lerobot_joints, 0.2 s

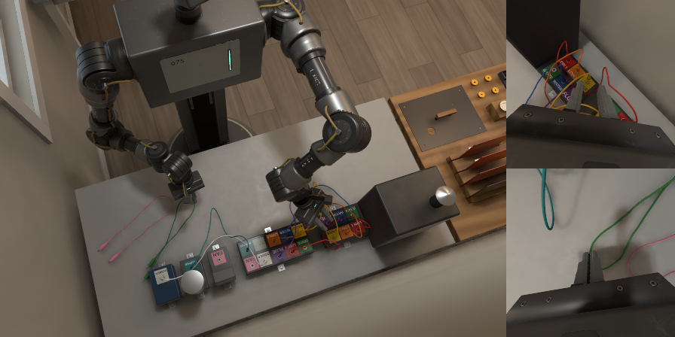R joints -5 18 -39 124 5 -94 28, 353 -144 35, 31 5 -95, 15 -99 0, 2. L joints 92 8 -131 96 -79 -38 -134, 596 247 151, 56 44 -70, 62 -79 0, 26. Torso joints 844. Base. Camera 778 -96 1489, -31 13 -94, 32 95 2
{"right_j1.pos": -4.7, "right_j2.pos": 17.7, "right_j3.pos": -39.0, "right_j4.pos": 124.0, "right_j5.pos": 5.4, "right_j6.pos": -93.6, "right_j7.pos": 28.4, "right_grip.pos": 2, "left_j1.pos": 91.6, "left_j2.pos": 8.1, "left_j3.pos": -131.4, "left_j4.pos": 96.0, "left_j5.pos": -79.4, "left_j6.pos": -38.1, "left_j7.pos": -134.2, "left_grip.pos": 24, "t1.pos": 843.6, "forward.pos": 0.0, "left.pos": 0.0, "turn_left.pos": 0.0}

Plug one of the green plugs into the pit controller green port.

{"right_j1.pos": -4.0, "right_j2.pos": 18.0, "right_j3.pos": -44.8, "right_j4.pos": 124.9, "right_j5.pos": 2.0, "right_j6.pos": -93.7, "right_j7.pos": 30.3, "right_grip.pos": 3, "left_j1.pos": 91.6, "left_j2.pos": 8.1, "left_j3.pos": -131.4, "left_j4.pos": 96.0, "left_j5.pos": -79.4, "left_j6.pos": -38.1, "left_j7.pos": -134.2, "left_grip.pos": 24, "t1.pos": 843.6, "forward.pos": 0.0, "left.pos": 0.0, "turn_left.pos": 0.0}
